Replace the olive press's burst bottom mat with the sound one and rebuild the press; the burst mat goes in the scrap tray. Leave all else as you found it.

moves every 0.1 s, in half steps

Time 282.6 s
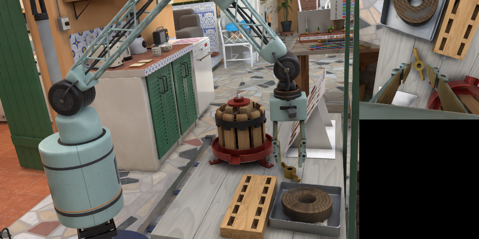C519 R579653549500600500403500524058e504478569

R498540501
R500534500
R500526500
R500512500
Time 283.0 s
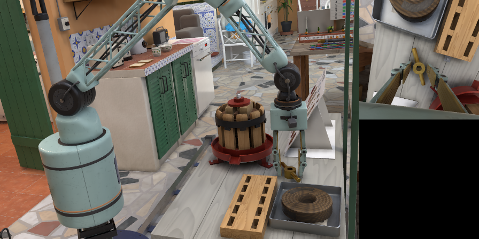C519 R579660549500600500403500524058e507483568

hold
hold
R500500500500500500469
hold
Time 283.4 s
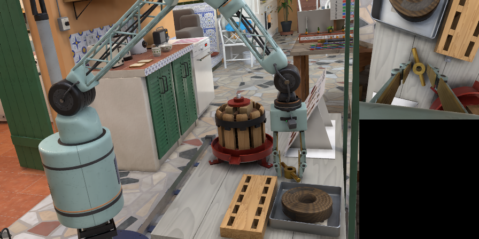C519 R579661549500600500403500524058e508483568

hold
hold
hold
hold
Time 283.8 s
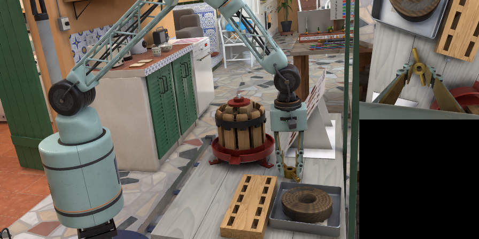C519 R579661549500600500403500524038e508483568

hold
hold
R498474501
R498442501
R497406504
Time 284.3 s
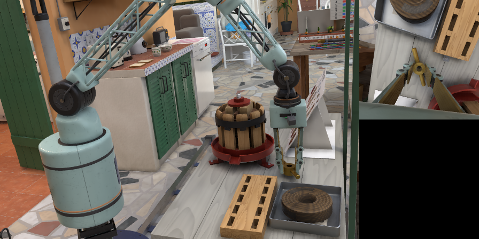C519 R578655549500600500403500524038e505480569

R496388506
R493378512
R489380519
R481386526
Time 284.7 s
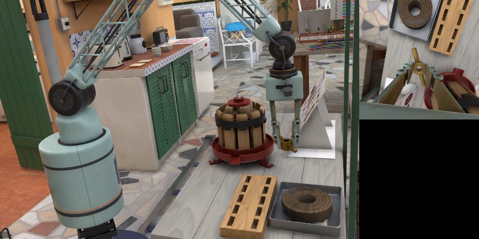C519 R576630552501600500403501523038e492465574

R478388533
R471392542
R467398551
R460406561
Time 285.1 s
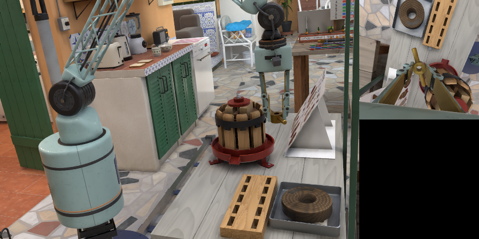C519 R570607561501600499403501524038e477451581

R454414568
R449424575
R443434582
R440448588
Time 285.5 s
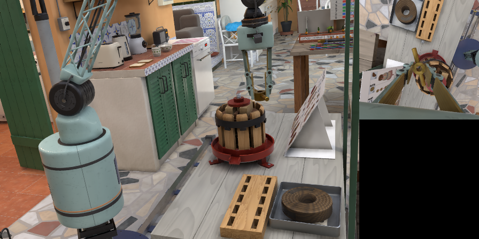C519 R559591577501600499403502524038e461439591

R440462590
R444480584
R452494571
R466508549
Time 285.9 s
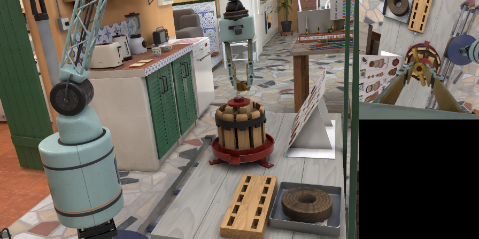C519 R546586595501600498403502523038e449432600

R480516527
R494512511
hold
hold
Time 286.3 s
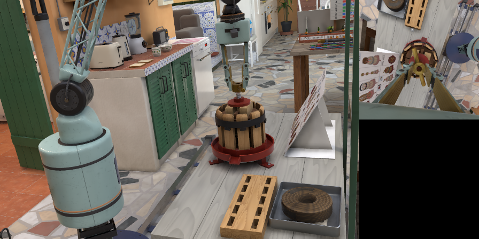C519 R544589598500600500403500524038e450433601

hold
R498506501
R499514503
R501514502
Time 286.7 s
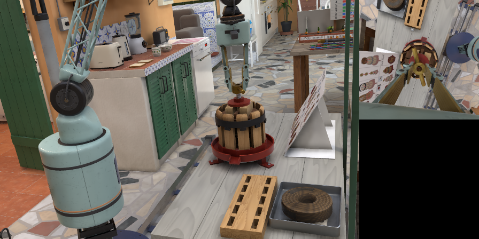C519 R544590599500600500403500524038e451433601

R500508500
hold
R497502499
hold
hold
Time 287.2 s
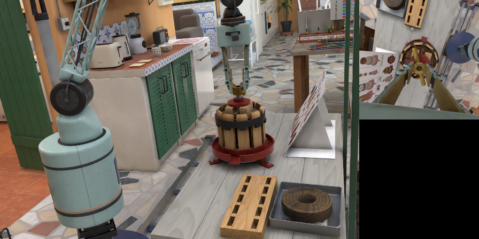C519 R544591599500600500403500523038e452434601

R497502499500524500500
R497502499500548500500
R497502499499564498500
R497502499499574498500
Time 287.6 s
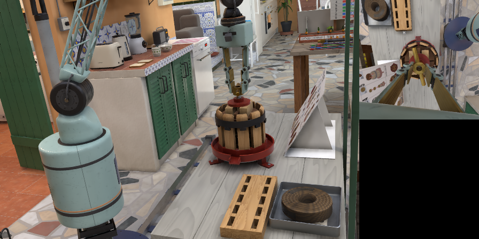C519 R544591599500600500419500559038e452434601

R497502499500580500500
R497502499500580500500
R497502499500580500500
R497502499500580500500
